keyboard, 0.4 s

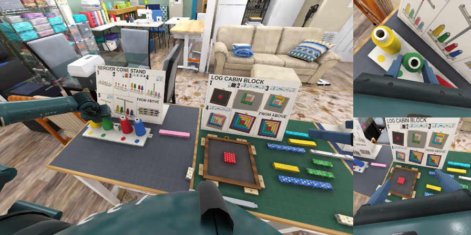R 389 243 211, -17 65 74, 97 0 23, 110. L -382 484 490, -14 88 46, 95 -1 31, 47. Base. Head 12 44. Camera 569, 0 69 72, 100 0 0

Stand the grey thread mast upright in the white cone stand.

L> z15
